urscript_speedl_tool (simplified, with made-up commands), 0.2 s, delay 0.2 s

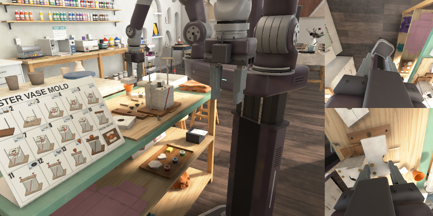R -154 245 1209, -6 100 2, -84 -6 54, 55. L 139 151 494, 1 100 1, -76 0 65, 42. Base. Camera 1307, -1 34 94, 100 3 0

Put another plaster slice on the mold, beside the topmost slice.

right: speedl(in_tool([-0.144, -0.203, -0.041, -0.13, -0.01, -0.01]), a=5)
right: rq_move(126)
left: speedl(in_tool([-0.001, -0.001, 0.000, 0.00, 0.00, 0.00]), a=5)
left: rq_move(141)
set_base([0.000, 0.000, 0.00])
